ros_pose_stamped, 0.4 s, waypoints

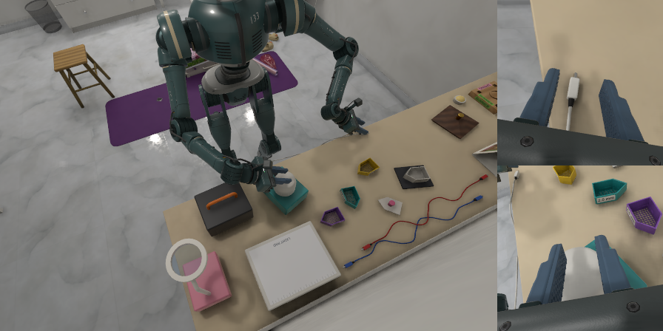R 574 -5 184, 10 85 -52, 99 -12 0, 30. L 418 448 56, 24 78 -57, 96 -29 0, 42. Base. Camera 935 -226 962, -49 13 -86, 34 94 -6
right_pose: {position: {x: 0.5741, y: -0.0052, z: 0.1843}, orientation: {x: -0.653, y: -0.578, z: -0.365, w: 0.325}}
right_gripper: {position: 0.0305}
left_pose: {position: {x: 0.4178, y: 0.4484, z: 0.0563}, orientation: {x: -0.714, y: -0.527, z: -0.371, w: 0.273}}
left_gripper: {position: 0.0417}
base: {forward: 0.0000, left: 0.0000, turn_left: 0.000}

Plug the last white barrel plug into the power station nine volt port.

right_pose: {position: {x: 0.5742, y: -0.0052, z: 0.1842}, orientation: {x: -0.653, y: -0.578, z: -0.365, w: 0.325}}
left_pose: {position: {x: 0.4175, y: 0.4613, z: 0.0123}, orientation: {x: -0.712, y: -0.530, z: -0.370, w: 0.275}}
left_gripper: {position: 0.0286}
